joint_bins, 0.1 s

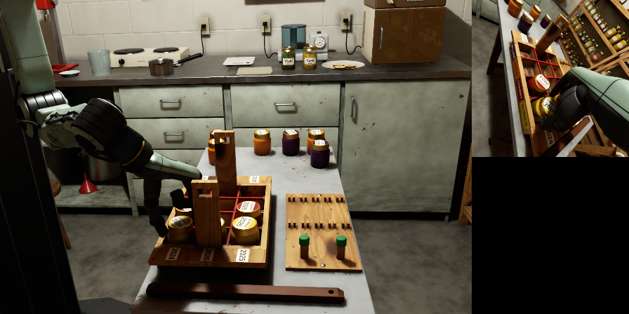R joints 27 5 100 37 -96 -86, 512 -80 82, 12 -6 -99, 44 90 0, 37, tips 19 18 149, 19 94 150, 8 53 81, -13 49 72. Torso joints 749. Base. Camera 952 -715 531, -40 83 -38, 91 42 -5

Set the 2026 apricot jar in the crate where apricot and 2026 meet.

128 128 128 128 128 128 80 128 128 128 128 128 128 128 128 130 128 128 129 128 128 128 128
